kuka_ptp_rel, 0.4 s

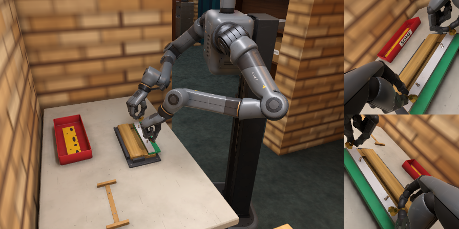R joints 42 33 -78 109 17 -52 53, 461 95 67, 3 7 -100, 72 69 7, 0, tips 17 35 108, 24 51 109, 6 44 64, -13 42 57. L joints -34 43 -9 137 16 -57 27, 380 304 81, 0 0 -100, -100 6 0, 0, tips 16 -40 123, 24 -54 125, 6 -45 63, -14 -42 56. Torso joints 771. Base. Camera 312 1267 696, -2 -89 -46, -100 2 0

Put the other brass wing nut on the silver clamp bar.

R: PTP_REL {A1 0.13, A2 -0.25, A3 -0.16, A4 -0.12, A5 0.04, A6 -0.08, A7 -0.25}
R: GRIP(0.2)
L: PTP_REL {A1 0.20, A2 -0.10, A3 -0.23, A4 -0.01, A5 -0.20, A6 -0.16, A7 0.11}
